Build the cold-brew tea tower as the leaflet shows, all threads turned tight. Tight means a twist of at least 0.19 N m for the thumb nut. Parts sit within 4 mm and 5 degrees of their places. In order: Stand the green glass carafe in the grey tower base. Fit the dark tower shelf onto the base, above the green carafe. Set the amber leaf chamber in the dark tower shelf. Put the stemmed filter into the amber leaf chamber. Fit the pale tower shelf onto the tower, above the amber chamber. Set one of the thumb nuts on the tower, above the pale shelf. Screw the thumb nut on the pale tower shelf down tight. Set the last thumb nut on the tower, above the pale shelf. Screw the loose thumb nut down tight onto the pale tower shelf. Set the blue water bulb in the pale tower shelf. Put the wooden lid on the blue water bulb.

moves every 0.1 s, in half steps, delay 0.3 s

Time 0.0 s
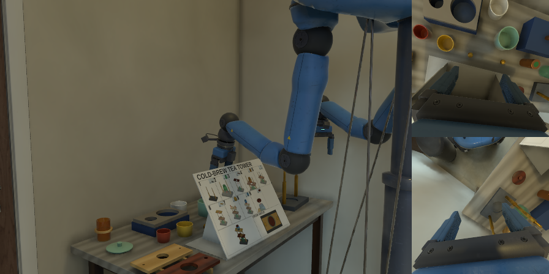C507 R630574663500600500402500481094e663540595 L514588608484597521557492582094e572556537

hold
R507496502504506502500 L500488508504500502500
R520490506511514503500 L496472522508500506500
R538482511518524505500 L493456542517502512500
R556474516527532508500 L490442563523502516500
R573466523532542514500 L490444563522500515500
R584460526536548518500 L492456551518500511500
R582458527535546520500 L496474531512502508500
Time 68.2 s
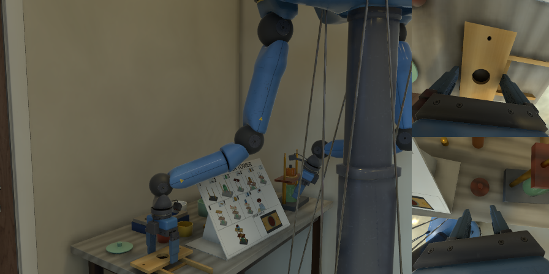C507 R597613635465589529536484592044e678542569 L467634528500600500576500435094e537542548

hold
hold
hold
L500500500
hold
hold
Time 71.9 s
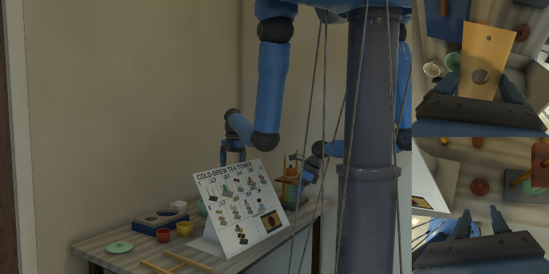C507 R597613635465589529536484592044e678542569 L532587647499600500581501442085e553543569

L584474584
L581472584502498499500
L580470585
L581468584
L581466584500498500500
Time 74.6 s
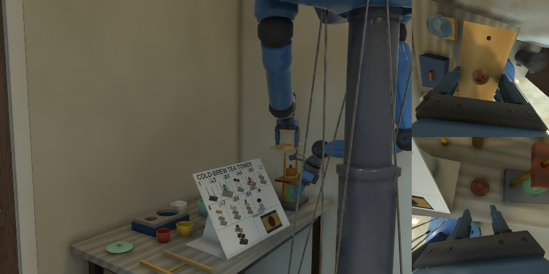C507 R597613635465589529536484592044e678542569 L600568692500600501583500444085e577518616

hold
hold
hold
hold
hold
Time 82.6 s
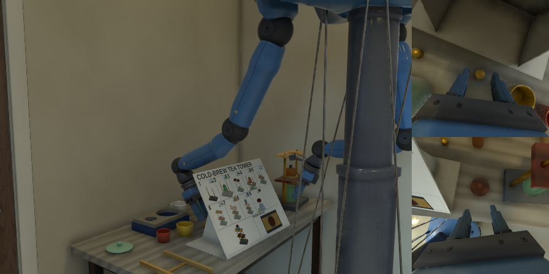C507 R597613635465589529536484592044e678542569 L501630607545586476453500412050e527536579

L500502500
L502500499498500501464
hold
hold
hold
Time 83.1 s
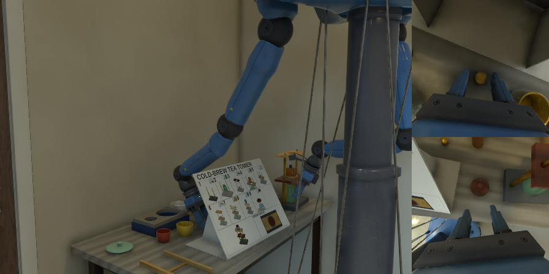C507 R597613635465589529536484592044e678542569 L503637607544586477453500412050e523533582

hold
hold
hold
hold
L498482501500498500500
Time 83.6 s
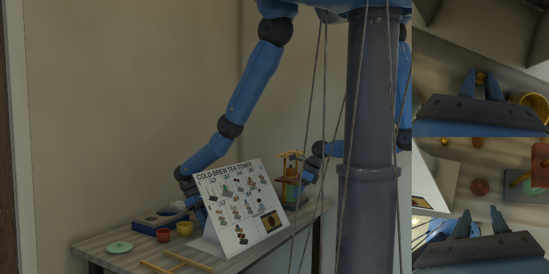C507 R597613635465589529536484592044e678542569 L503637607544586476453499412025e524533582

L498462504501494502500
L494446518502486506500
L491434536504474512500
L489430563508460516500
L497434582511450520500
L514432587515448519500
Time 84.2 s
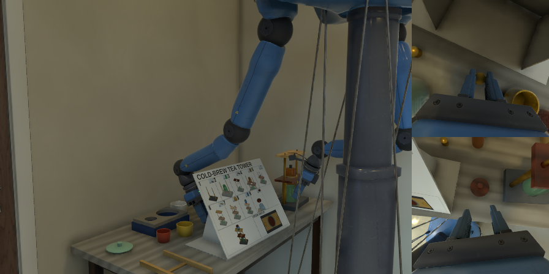C507 R597613635465589529536484592044e678542569 L502630608543588479458499409024e530537577

L536428579521450516500
L556424568521454514500
L570424557520460509500
L576426549517466505500
L581428545514470501500
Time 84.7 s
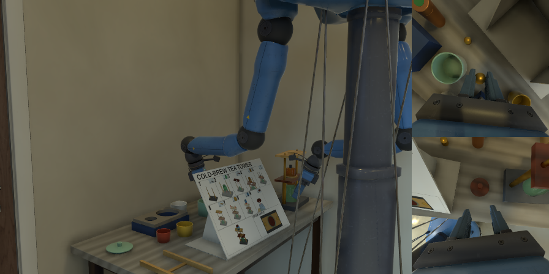C507 R597613635465589529536484592044e678542569 L504610629530595507500507400024e543542569

L584432543513472497500
L587436540511474494500
L590438540508474494500
L591438539505476491500
L593442538504478489500
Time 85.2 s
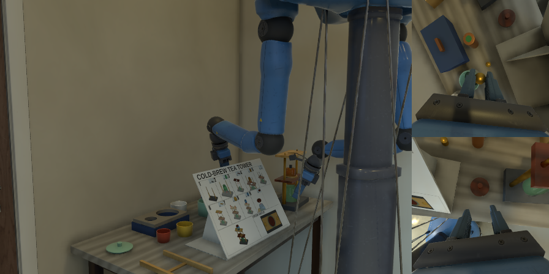C507 R597613635465589529536484592044e678542569 L526590642519594529531522408024e556545558

L594444539503480487500
L597446540501480486500
L597448540500480484500
L598452538499480483500
L600456537496480483500
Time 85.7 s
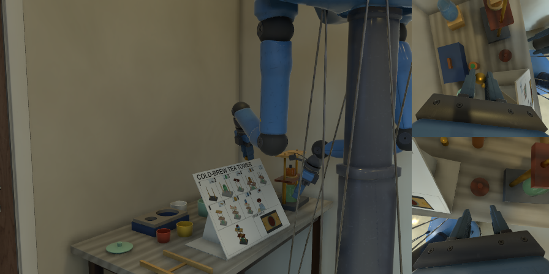C507 R597613635465589529536484592044e678542569 L551573653519591538553523419024e557545557

L596464535495480481500
L587476534494480479500
L567494525495484481500
L544508516496488485500
L522512508498492491500
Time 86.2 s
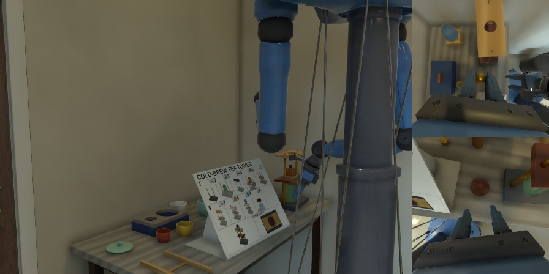C507 R597613635465589529536484592044e678542569 L578561663525588540571511431024e559544568

L507512502499494496500
hold
hold
hold
hold
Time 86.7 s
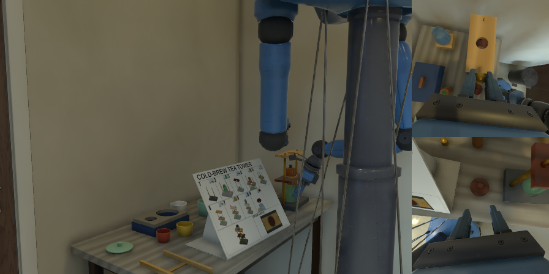C507 R597613635465589529536484592044e678542569 L589562667531586540579501439024e560543571

hold
L508504509
L514510520
L517516525
L517520525
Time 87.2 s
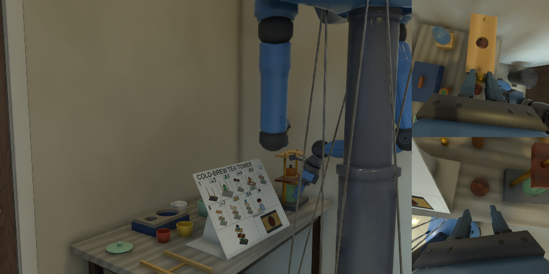C507 R597613635465589529536484592044e678542569 L589563668531586540579500439024e560543571

L514522517
L508524506
L501514502
L499504498
hold
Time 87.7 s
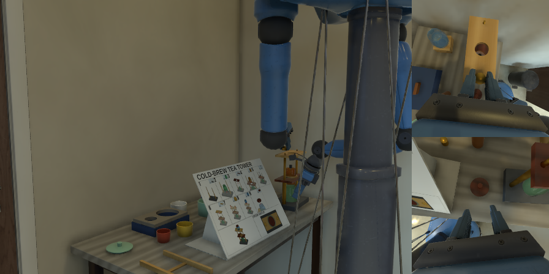C507 R597613635465589529536484592044e678542569 L594569674531586540579500439024e562542575

hold
hold
L500502500
L500506500
L500510500
L500510500
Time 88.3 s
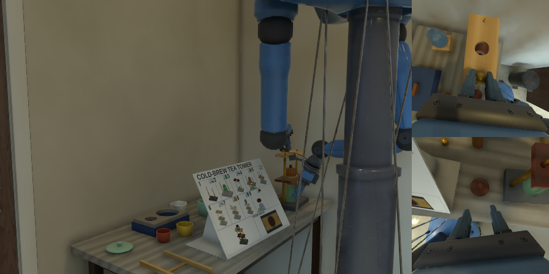C507 R597613635465589529536484592044e678542569 L594569673531586540579500439024e562542575

L500508500
L500508500
hold
hold
L500500500500500500515
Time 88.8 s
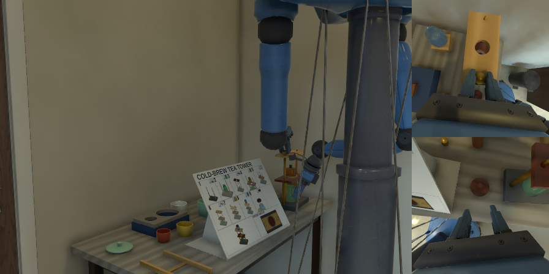C507 R597613635465589529536484592044e678542569 L594572674531586540579500439024e562542574

hold
hold
hold
L500500500498500501500
L499498498491498505500
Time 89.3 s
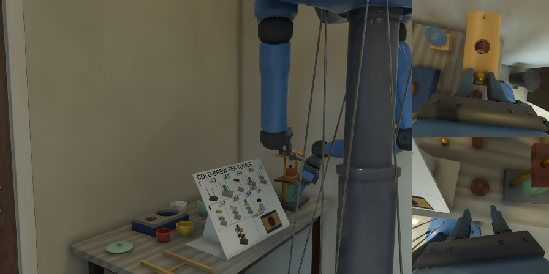C507 R597613635465589529536484592044e678542569 L594572673531586540579500439039e562542574

L499498498482494510500
L499502498471490516500
L499502498464488522500
L499502498461488524500
L497504497462486526500
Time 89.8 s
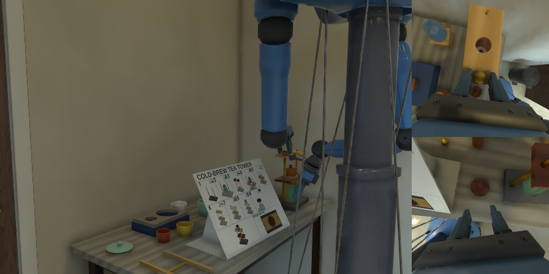C507 R597613635465589529536484592044e678542569 L593572673525591532581499441039e563542578

L499504496469488522500
L497502497479492515474
L497500497491496508500
L499498498
hold
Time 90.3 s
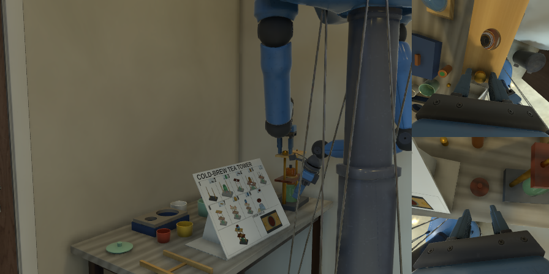C507 R597613635465589529536484592044e678542569 L593574673502600502588499452039e570534596

hold
hold
hold
hold
hold
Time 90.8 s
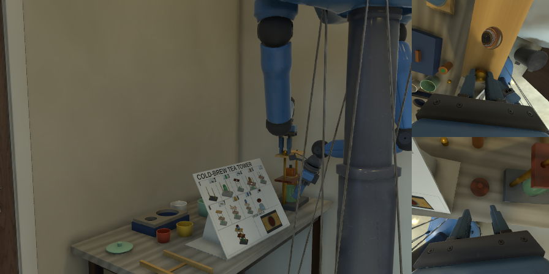C507 R597613635465589529536484592044e678542569 L593573672500600500588500453025e571533598

hold
L500502500500520500500
L500504500500552500500
L500504500500574500500
L500504500500582500500
L500504500500582500500
L500504500500582500500
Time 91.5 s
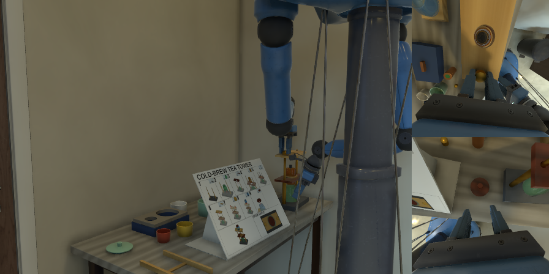C507 R597613635465589529536484592044e678542569 L593573672500600500568500426025e571533598

L498504501500582500500
L498504501500582500500
L498504501500582500500
L500504503500582500500
L500506503500582500500
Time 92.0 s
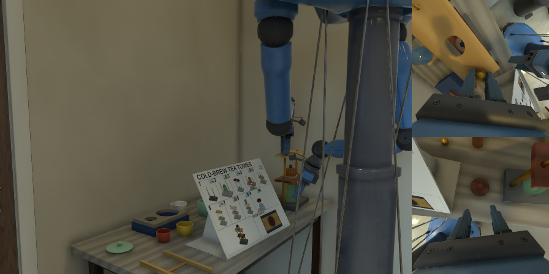C507 R597613635465589529536484592044e678542569 L593574672500600500496500400025e571533598

L500504503500584500500
L500504503500584500500
L500504503500582500500
L500504503500582500500
L500504503500582500500
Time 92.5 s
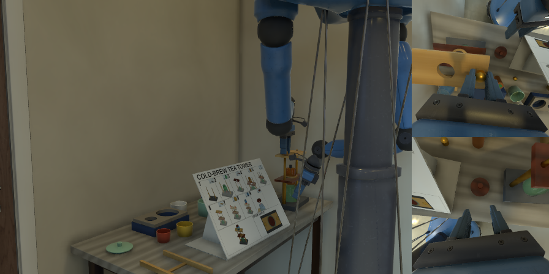C507 R597613635465589529536484592044e678542569 L593574672500600500432500427025e571533598

L500504503500582500500
L500504503500582500500
L500504503500582500500
L500504503502582499500
L500504503502582499500
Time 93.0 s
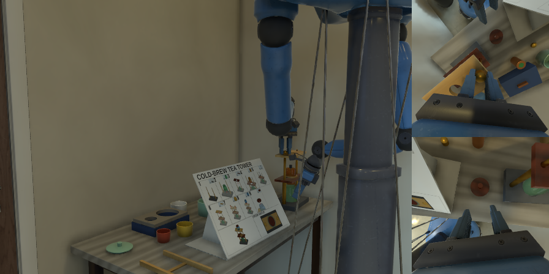C507 R597613635465589529536484592044e678542569 L593574672500600500400500495025e571533598

L501504502500584500500
L501504502500584500500
L501504502500582500500
L501504502500582500500
L501506502500582500500
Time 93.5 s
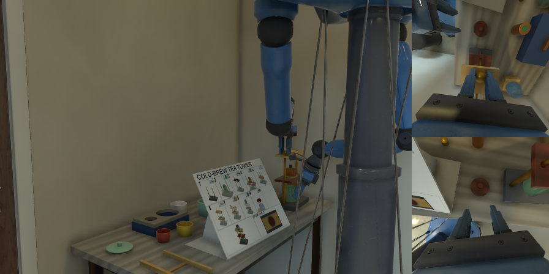C507 R597613635465589529536484592044e678542569 L593574672500600500426500567025e571533598

L501506502502582499500
L501504502502582499500
L501504502500582500500
L501504502500582500500
L501504502500584500500
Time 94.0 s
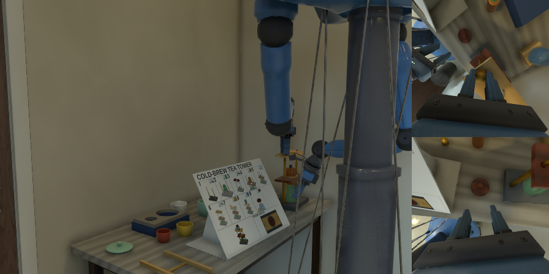C507 R597613635465589529536484592044e678542569 L593574672501600500495500600025e571533598

L501504502500584500500
L501504502500582500500
L501504502500582500500
L501504502502582499500
L501504502502582499500
